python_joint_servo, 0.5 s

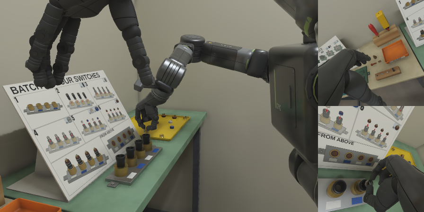R joints 111 28 -106 114 68 -99 127, 478 -128 77, 0 0 -100, 74 -68 1, 4, tips 18 33 107, 19 59 108, 7 45 63, -10 43 56, -22 42 51. L joints 108 71 -56 107 85 -102 33, 439 371 310, 0 0 -100, -100 0 0, 96, tips 15 12 123, 21 -106 124, 4 -106 125, -13 -107 122, -28 -104 102. Torso joints 215. Base. Camera 324 672 343, 13 -97 -22, -99 -13 -2
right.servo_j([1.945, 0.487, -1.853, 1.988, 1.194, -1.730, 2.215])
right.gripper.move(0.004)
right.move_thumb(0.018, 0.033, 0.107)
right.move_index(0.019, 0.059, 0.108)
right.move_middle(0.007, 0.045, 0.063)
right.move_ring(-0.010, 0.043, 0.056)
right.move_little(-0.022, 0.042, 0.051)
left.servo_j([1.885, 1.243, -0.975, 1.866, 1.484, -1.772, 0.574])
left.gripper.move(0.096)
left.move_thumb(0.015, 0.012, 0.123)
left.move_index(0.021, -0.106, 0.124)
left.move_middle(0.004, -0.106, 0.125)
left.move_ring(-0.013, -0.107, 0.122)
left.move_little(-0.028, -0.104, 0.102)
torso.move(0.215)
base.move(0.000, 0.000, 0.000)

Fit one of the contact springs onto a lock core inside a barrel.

right.servo_j([1.941, 0.489, -1.851, 1.986, 1.194, -1.724, 2.213])
right.gripper.move(0.000)
right.move_thumb(0.018, 0.038, 0.104)
right.move_index(0.019, 0.054, 0.106)
right.move_ring(-0.011, 0.044, 0.055)
right.move_little(-0.021, 0.042, 0.051)
base.move(0.000, 0.000, 0.001)
